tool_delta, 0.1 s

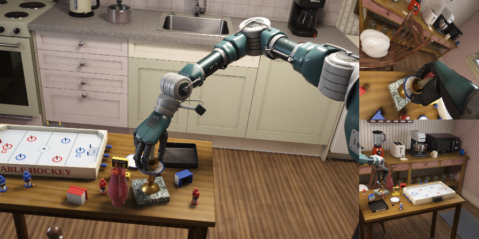R -32 643 859, -1 100 0, -61 -1 -79, 51, tips 16 13 125, 24 80 126, 6 79 126, -10 41 66, -21 39 59. Camera 770, 4 50 86, 100 -7 0

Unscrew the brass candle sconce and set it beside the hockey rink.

R499500502500500500493t499504500i500495500m500494500r500500500l500500500
